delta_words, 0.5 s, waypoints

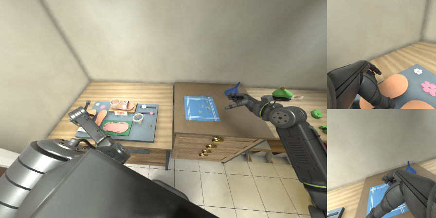R 312 385 360, -75 55 37, 46 5 88, 81, tips 13 -10 103, 18 89 104, 3 90 105, -11 90 102, -24 88 86. L -512 593 428, 4 88 47, 99 1 -11, 46, tips 13 0 104, 13 -80 106, 5 -37 63, -8 -33 56, -18 -33 50. Base. Camera 666, 0 78 63, 100 0 0

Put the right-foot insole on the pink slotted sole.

R right 0 L left 2 down 32 near 2 ccw 1 close 4t500498500i500504500m500500500r500499500l501500500 B500500500
